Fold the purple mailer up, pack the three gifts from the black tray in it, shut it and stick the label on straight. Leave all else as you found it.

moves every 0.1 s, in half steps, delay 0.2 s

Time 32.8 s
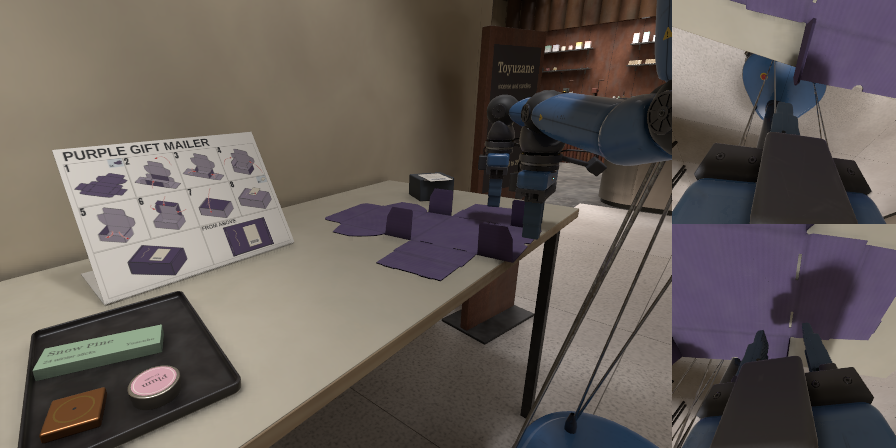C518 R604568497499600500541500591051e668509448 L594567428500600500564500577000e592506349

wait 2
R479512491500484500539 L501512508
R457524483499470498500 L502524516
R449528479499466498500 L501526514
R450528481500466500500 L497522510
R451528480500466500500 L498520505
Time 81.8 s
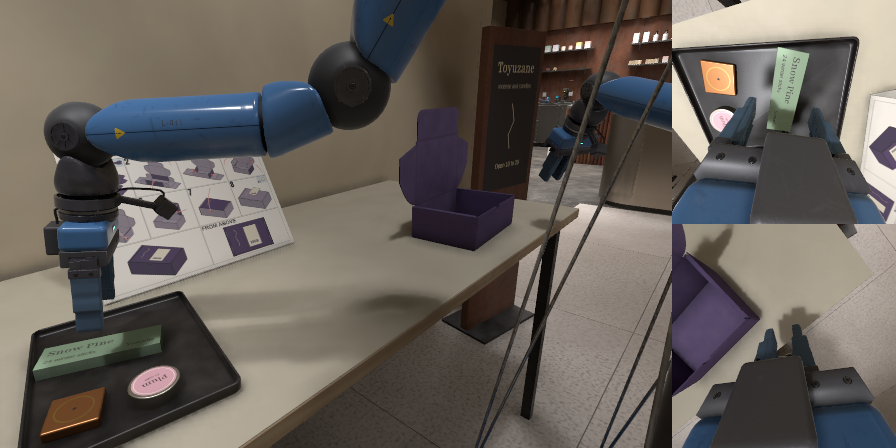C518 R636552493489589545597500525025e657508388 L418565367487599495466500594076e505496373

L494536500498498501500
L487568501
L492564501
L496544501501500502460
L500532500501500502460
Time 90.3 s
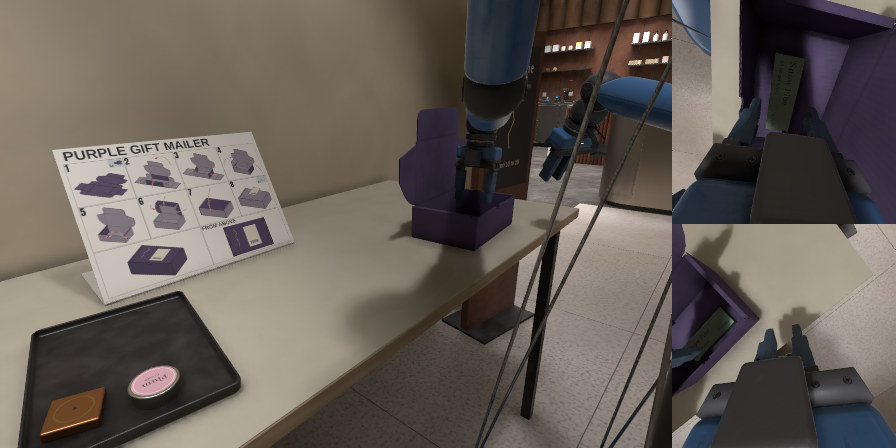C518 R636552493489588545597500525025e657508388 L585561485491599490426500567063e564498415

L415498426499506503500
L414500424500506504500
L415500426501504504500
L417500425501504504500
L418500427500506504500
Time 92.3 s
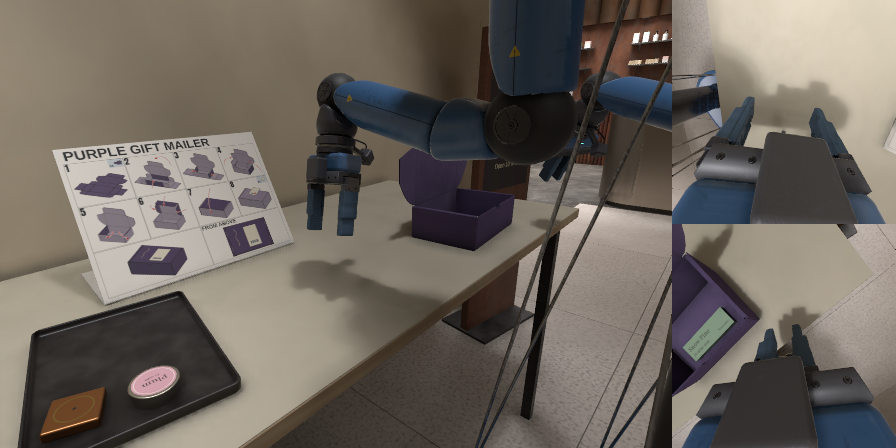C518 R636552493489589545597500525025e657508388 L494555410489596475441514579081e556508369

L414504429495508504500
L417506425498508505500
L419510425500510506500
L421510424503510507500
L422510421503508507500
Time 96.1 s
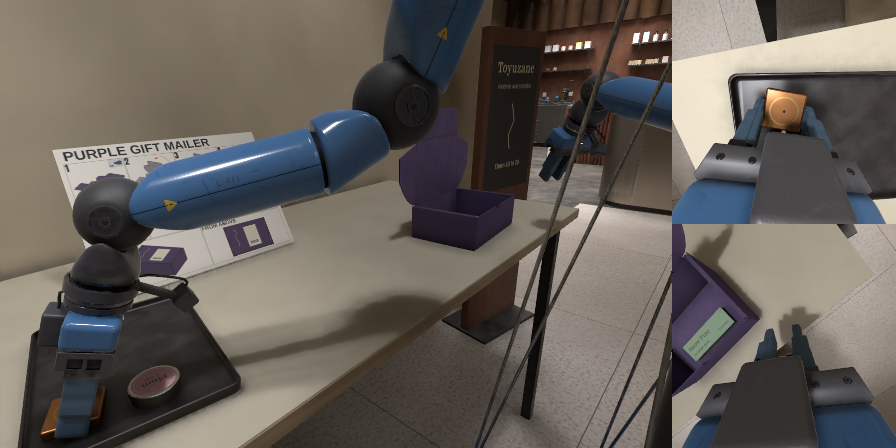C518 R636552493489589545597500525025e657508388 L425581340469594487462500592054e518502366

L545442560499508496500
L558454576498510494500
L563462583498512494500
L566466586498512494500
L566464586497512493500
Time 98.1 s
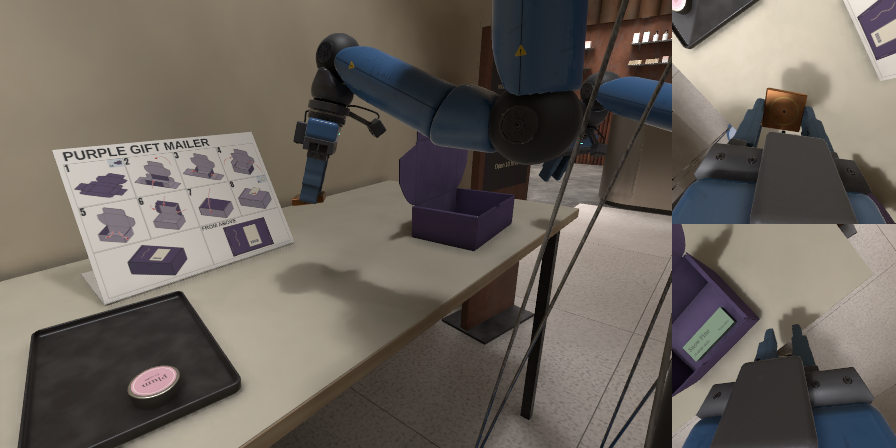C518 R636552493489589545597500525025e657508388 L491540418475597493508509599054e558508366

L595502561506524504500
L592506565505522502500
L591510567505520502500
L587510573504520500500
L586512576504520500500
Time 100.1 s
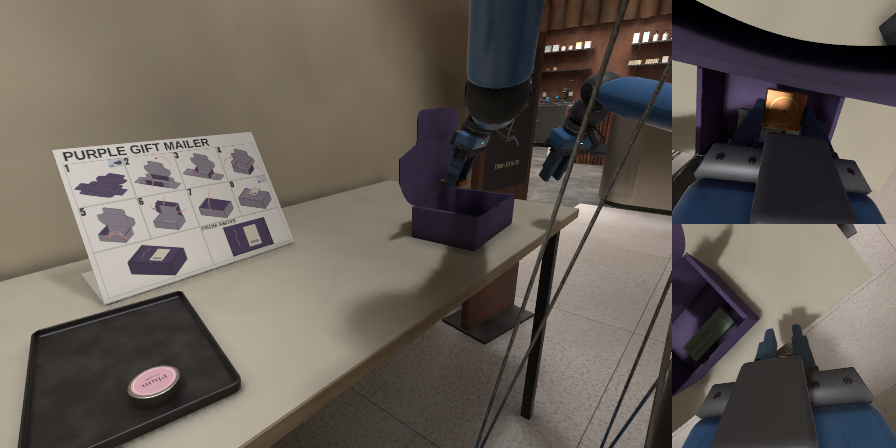C518 R636552493489589545597500525025e657508388 L579554501474594522566501575054e566498414

hold
hold
hold
L502538499
L501576497
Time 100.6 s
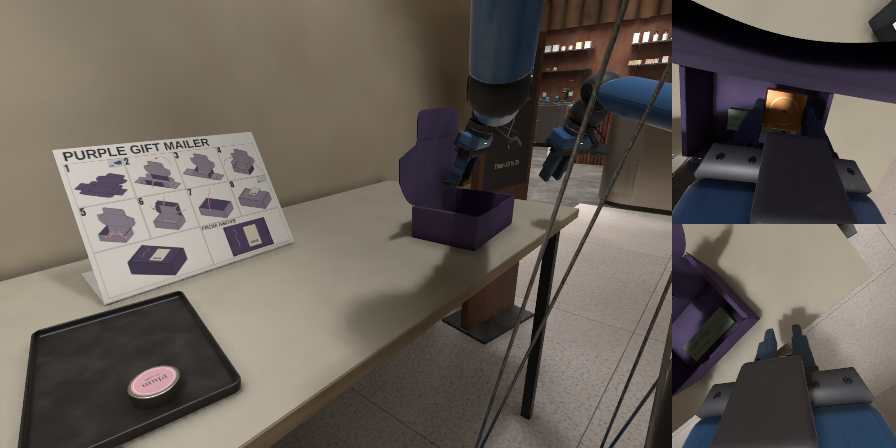C518 R636552493489588545597500525025e657508388 L581554503474594523567500574054e567497415

L499588498
L500580500
L499564498499500498500
L501548497
L502534499
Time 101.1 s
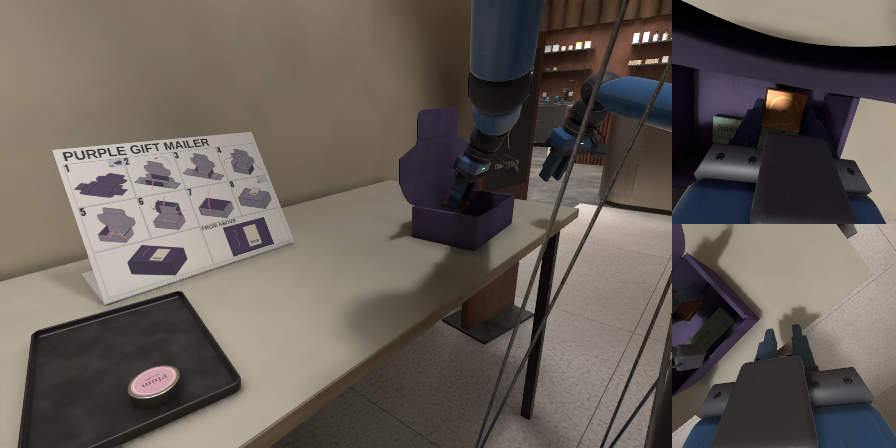C518 R636552493489589545597500525025e657508388 L581572503474594523567500574054e568495418

L503526501500500500514
L500514500
hold
hold
hold
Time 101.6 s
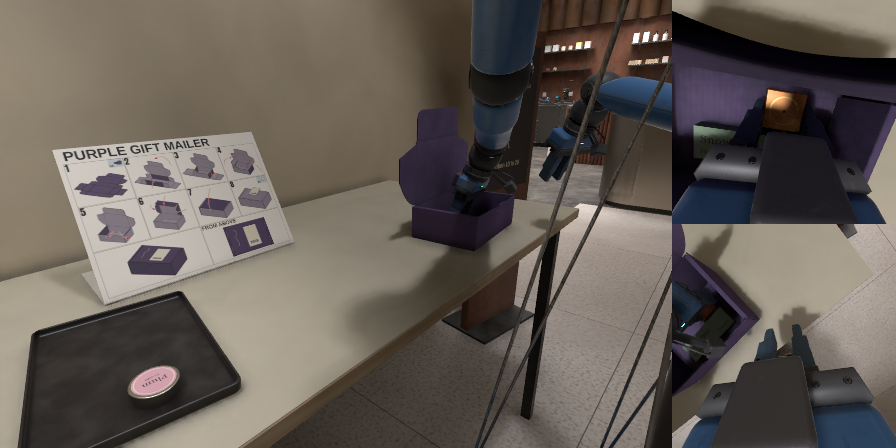C518 R636552493489589545597500525025e657508388 L581581503474594522567501575054e570492423

hold
hold
hold
L500454500
L500408500
L499392496
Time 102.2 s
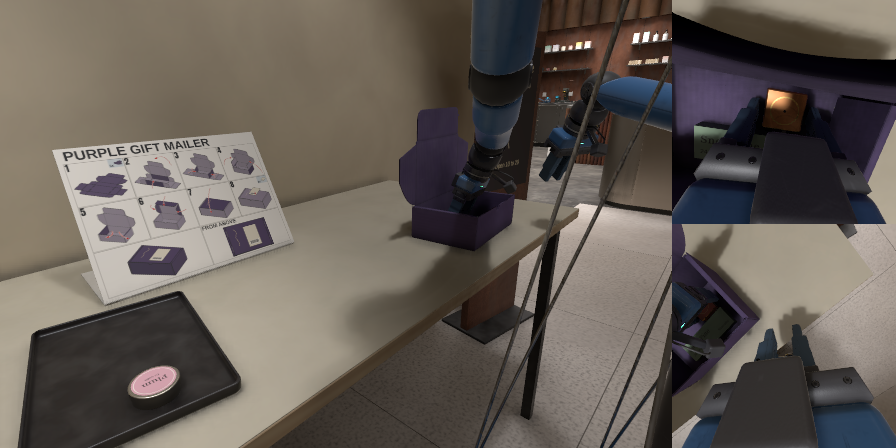C518 R636552493489589545597500525025e657508388 L581581503475594522567500575068e569493422

L491400488500500500516
L467424466
L442452441496498500500
L428472427
L425478424496498500500
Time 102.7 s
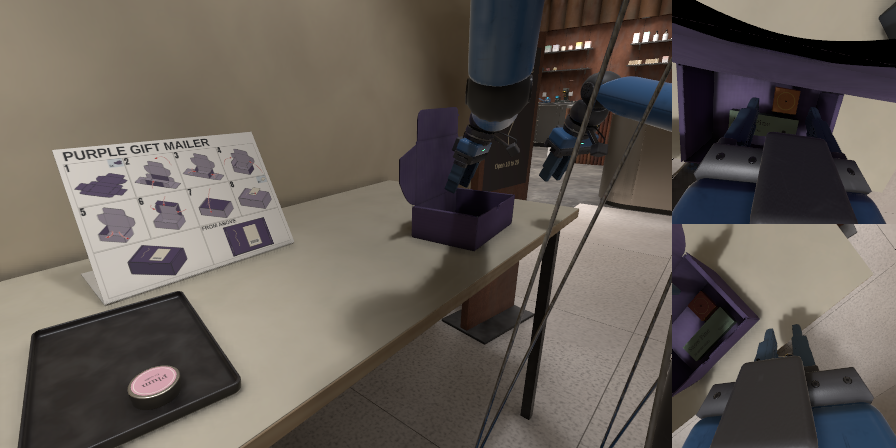C518 R636552493489589545597500525025e657508388 L578557500475594523567500574068e565499411

L424482422494496500500
L426482422
L426480422494498502500
L424480422494498500500
L424482422496498500500
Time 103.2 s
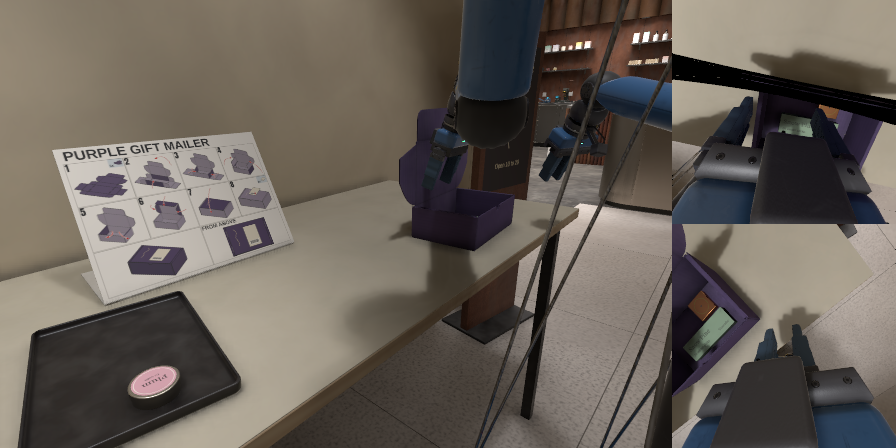C518 R636552493489588545597500525025e657508388 L559550479476595519565502576084e555507391

L424484422496496500500
L422486423493496498500
L422486423493496498500
L421488426493496498500
L419492426492496497500
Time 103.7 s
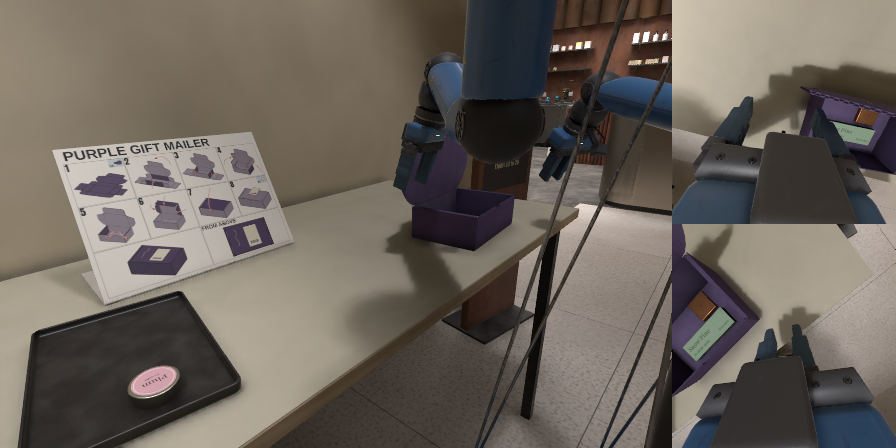C518 R636552493489588545597500525025e657508388 L539545458477596514564504577084e550509372

L419494426491496495500
L418498429490494495500
L415502432489494494500
L413506433487492490500
L414512435487492490500
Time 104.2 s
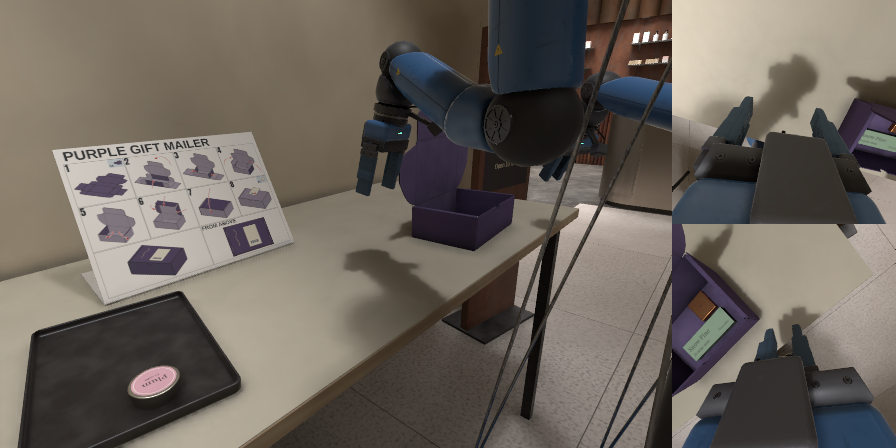C518 R636552493489588545597500525025e657508388 L518543437481598506561506579084e555507362

L415516437488492492500
L418518433491492493500
L423520429493494494500
L425520424497496497500
L428520421499496498500
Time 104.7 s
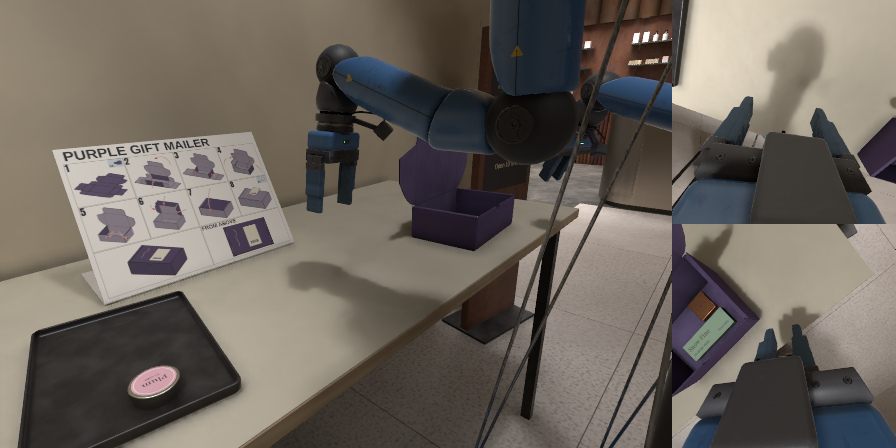C518 R636552493489589545597500525025e657508388 L495547419491600496556508582084e557508368

L432522419500496500500
L431522418501496504500
L435520416504496505500
L438520415504496505500
L438522413505498507500
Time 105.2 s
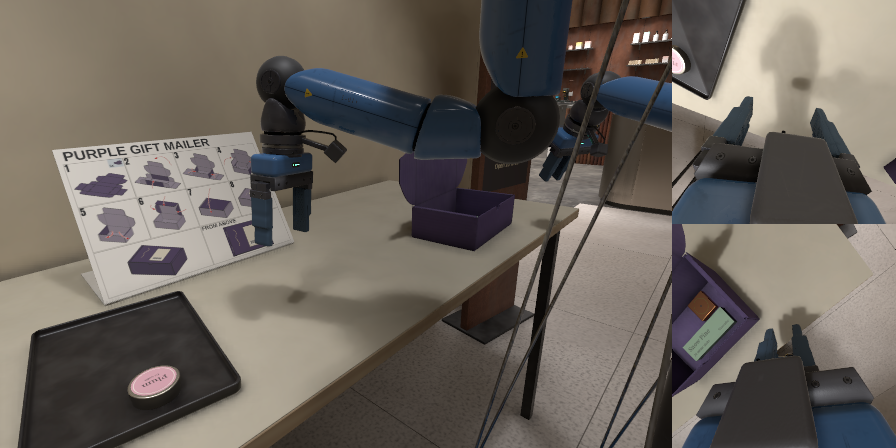C518 R636552493489588545597500525025e657508388 L476553397493600497553507584084e554508373

L440522412507498506500
L440522412507498506500
L441522411507498506500
L441520411507498508500
L441520411507498508500
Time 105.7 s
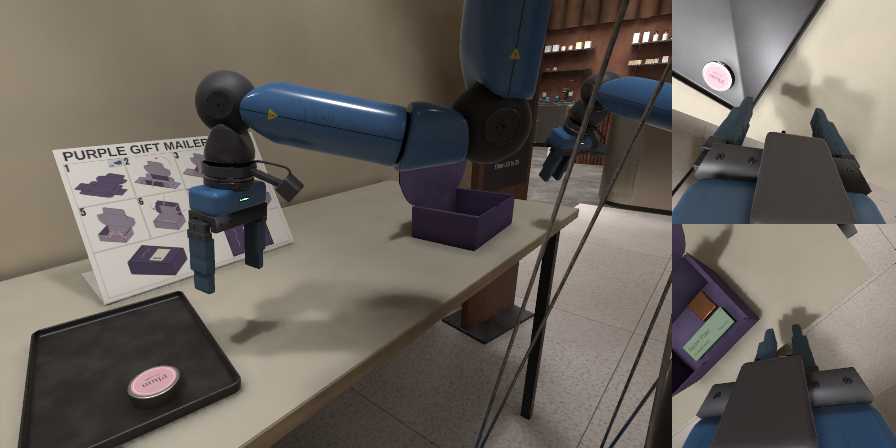C518 R636552493489589545597500525025e657508388 L460559374489599503551503586084e546508374

L441520411507498506500
L444518419505498507500
L465512449502498506500
L488504481
hold
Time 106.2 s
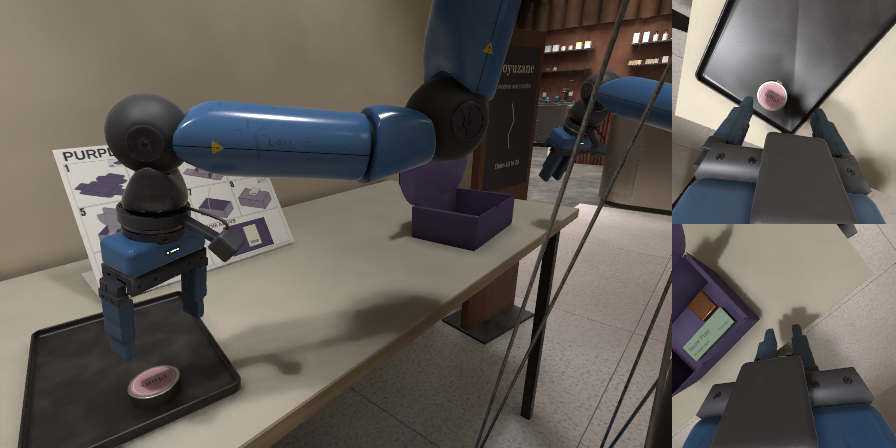C518 R636552493489588545597500525025e657508388 L445564350483598510549500587084e531506368

hold
hold
hold
L498536501
L498568501502500499500
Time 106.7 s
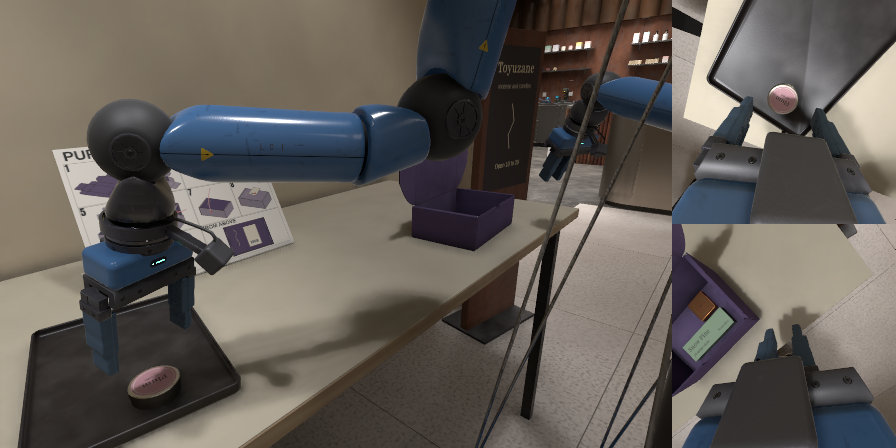C518 R636552493489589545597500525025e657508388 L444565348482598510549500587084e530506368

L498564501
L498542501500498500460
L501532502500498500460
L503526501500500500460
L500514500
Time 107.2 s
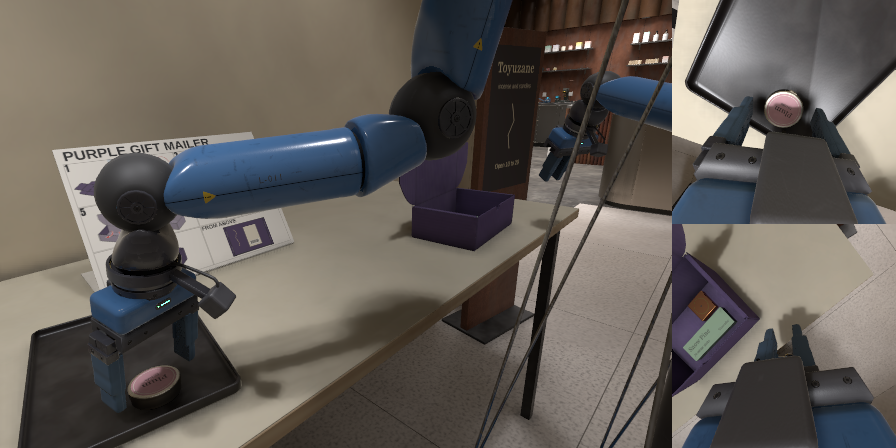C518 R636552493489589545597500525025e657508388 L443578348482598510549499587084e528505367

L499504498500500500460
L500500500500500500460
L500500500500500500490
L500500500500500500490
L500500500500500500490
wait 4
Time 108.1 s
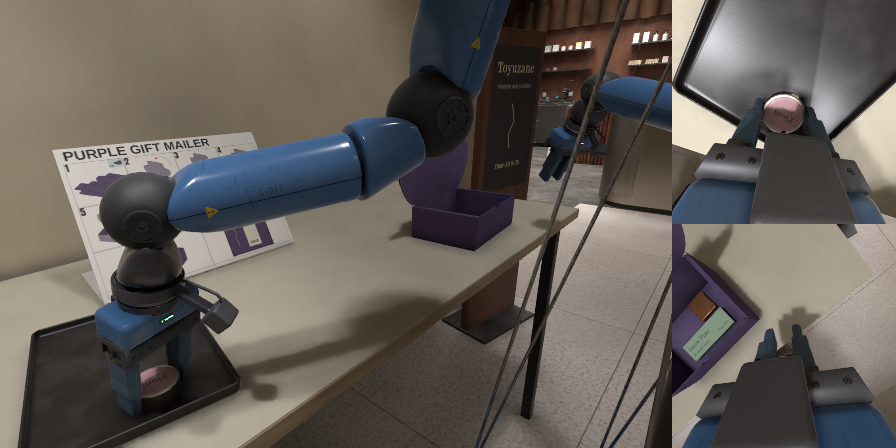C518 R636552493489589545597500525025e657508388 L443581348482598510549499587056e527505367

L501466502
L505436507
L517432532497502499500
L532444560494502496500
L543456577493502494500
L547466587495504493500
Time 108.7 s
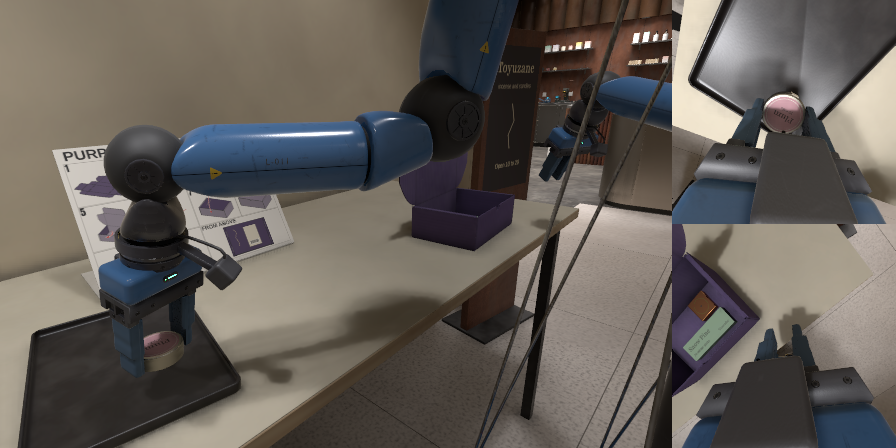C518 R636552493489588545597500525025e657508388 L446569353483598509549501587056e531506369

L547470591495504493500
L547468591493502494500
L549468590493502494500
L550468588495504493500
L552470587495504493500
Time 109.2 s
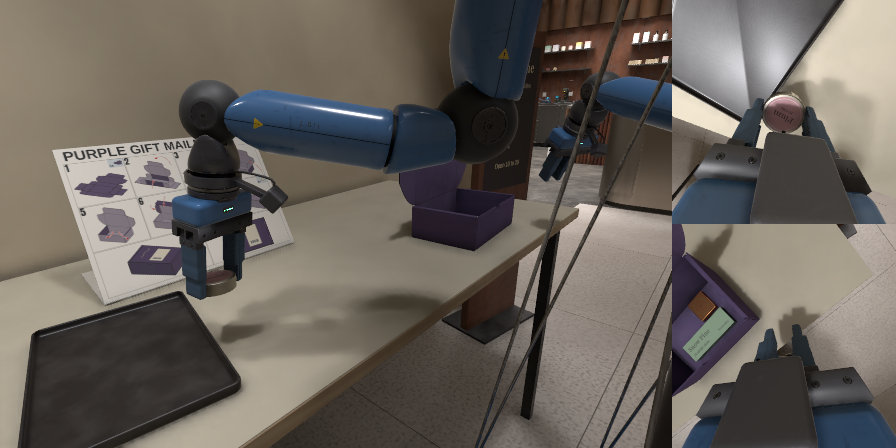C518 R636552493489589545597500525025e657508388 L458560377488599503551504586056e543508374

L552470587496504495500
L555470586496504495500
L561470584496504495500
L568472579497504497500
L572474573497506499500
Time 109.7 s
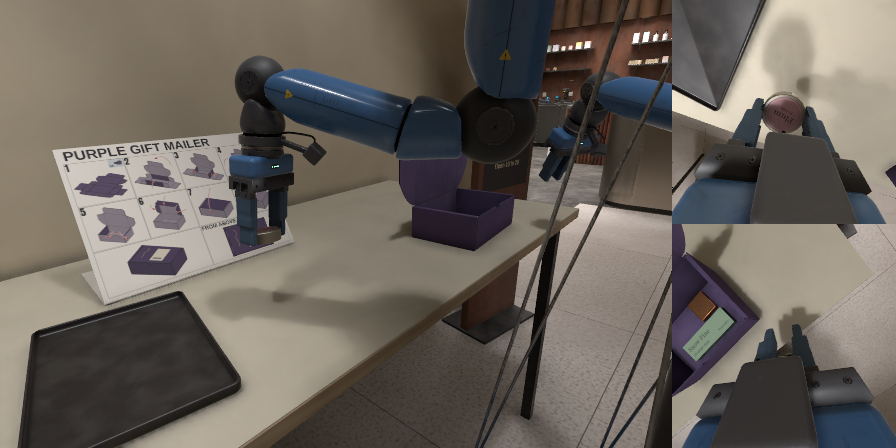C518 R636552493489589545597500525025e657508388 L472551401493600498554506584056e549509375

L580476565498506501500
L585478559500508504500
L592484548502508506500
L597488539505508507500
L600492536506508509500
